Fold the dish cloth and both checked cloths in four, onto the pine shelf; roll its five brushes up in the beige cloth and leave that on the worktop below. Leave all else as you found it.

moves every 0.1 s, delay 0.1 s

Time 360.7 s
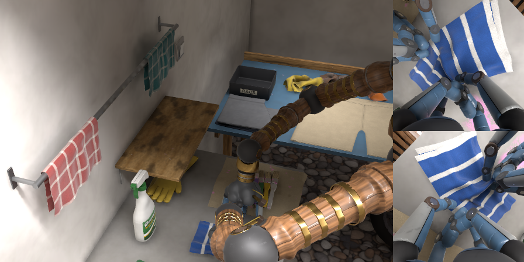C536 R535821545490594467405501532032t500479677i474500612m499531681r514500653e611755646 L525822519505594534595506470000t500502673i473500610m504482679r512500639e528694411

Rt500489501m495507503 Lt500499500
Rt500492500m496502502
Rt500497498m497499501 L502501501
Rt500501498m498497501
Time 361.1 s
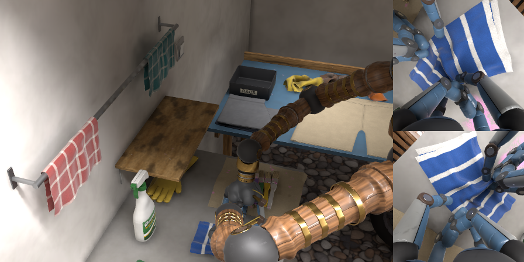C536 R536821545490594467405501532045t500467679i474500612m498532681r514500653e611755646 L525822519505594534595506470000t500503673i473500610m504483679r512500639e528694411

Rt500503497m498496501 Lm500505499
Rm499497501
Rt500501499m499500502
Rm499504502
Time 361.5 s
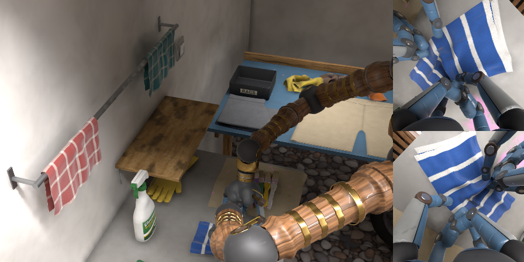C536 R535821546490594467405501532041t500468675i474500612m499528682r514500653e611755647 L525822519505594534595506470000t500503674i473500610m504484680r512500639e528694411

Rm498509502
Rm498510502
Rm497509501
Rm497511502
Rm497512503
R502500501
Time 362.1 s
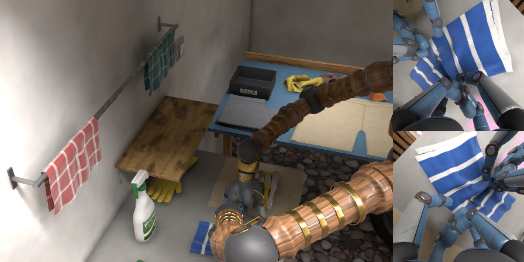C536 R535821545490594467405501532043t500468675i474500612m499531681r514500653e611755647 L525822519505594534595506470000t500504674i473500610m504484680r512500639e528694411

R503499501500500500500m497509503
R503499500m497506502
R502499500m498500501
R501499501500499500500m499495500
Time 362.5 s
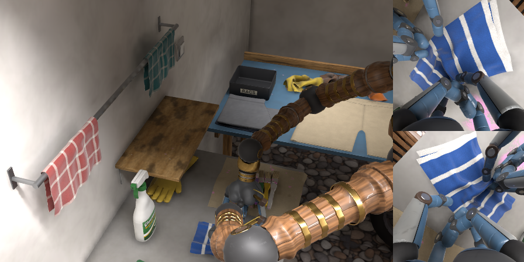C536 R536820545490594467405501532049t500468675i474500612m498537683r514500653e612755647 L525822519505594534595506470000t500504674i473500610m504484680r512500639e528694411

R501500501m501494500
Rm502493499
Rm502498498
Rm502505499
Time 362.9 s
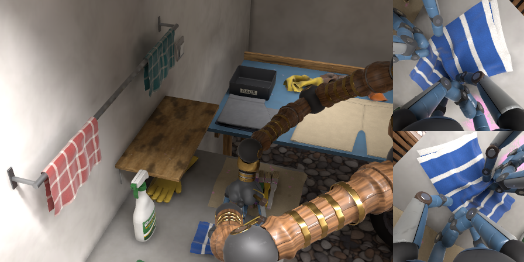C536 R536820545490594467405501531044t500468675i474500612m498532683r514500653e612755647 L525822519505594534595506470000t500504674i473500610m504484680r512500639e528694411

hold
Rm501506499
Rm500505499
hold
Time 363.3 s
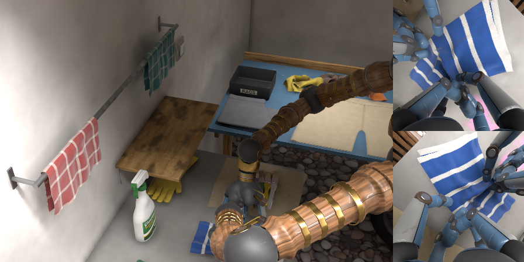C536 R536820545490594467405501532048t500468675i474500612m500536682r514500653e612755647 L525822519505594534595506470000t500504674i473500610m504484680r512500639e528694411

Rm500501498
R503500500500501501500m500499498
R505501500
hold
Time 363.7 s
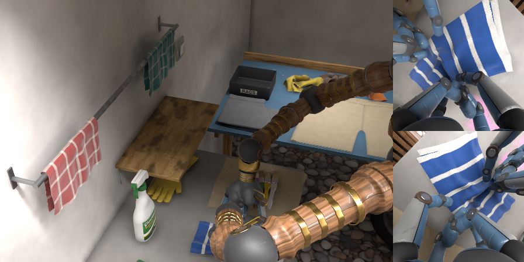C536 R536821545490594467405501532050t500468675i474500612m500538680r514500653e612755647 L525822519505594534595506470000t500504674i473500610m504484680r512500639e528694411

R502500500500500501500
hold
hold
Rm500495500
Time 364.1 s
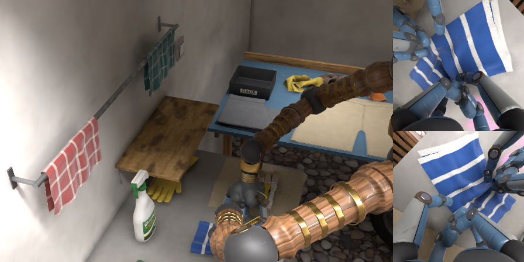C536 R537821545489594468405500532049t500468675i474500612m500537679r514500653e613756647 L525822519505594534595506470000t500504674i473500610m504484680r512500639e528694411

Rm500494501
Rm500494501
Rm500494500
Rm500494500
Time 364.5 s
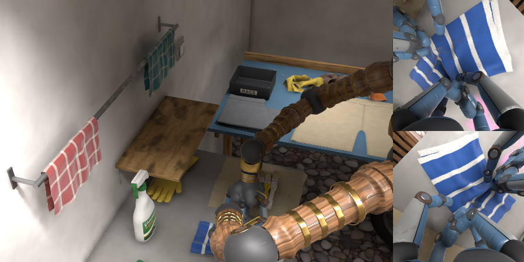C536 R537821545489594468405500532044t500468675i474500612m500532680r514500653e613756647 L525822519505594534595506470000t500504674i473500610m504484680r512500639e528694411

Rm500494500
Rm500494500
Rm500494500
Rm500494500
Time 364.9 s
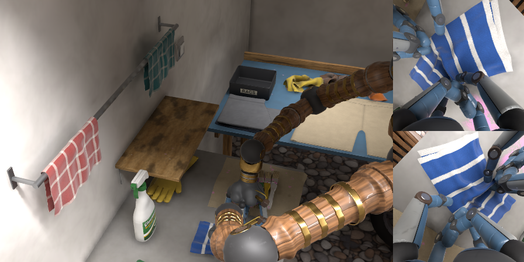C536 R537821545489594468405500532038t500468675i474500612m500525680r514500653e613756647 L525822519505594534595506470000t500504674i473500610m504484680r512500639e528694411

Rm500494500
Rm500494499
Rm500494499
Rm500493499
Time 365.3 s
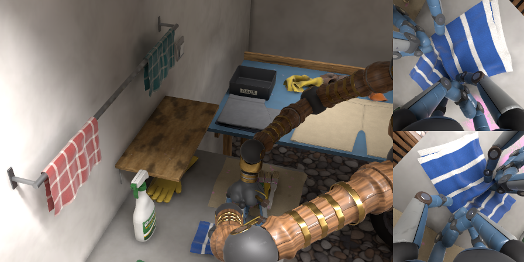C536 R537821545489594468405500532031t500468675i474500612m500518680r514500653e613756647 L525822519505594534595506470000t500504674i473500610m504484680r512500639e528694411

hold
hold
hold
Rm500506500r505500492
Rr509500489
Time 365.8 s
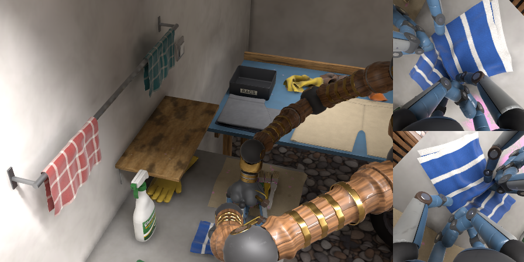C536 R537821545489594468405500532025t500468675i474500612m500513679r514500653e613756647 L525822519505594534595506470000t500504674i473500610m504484680r512500639e528694411

Rr508500489
Rm500506500r508500489
Rm500506500r508500489
Rm500506500r508500489
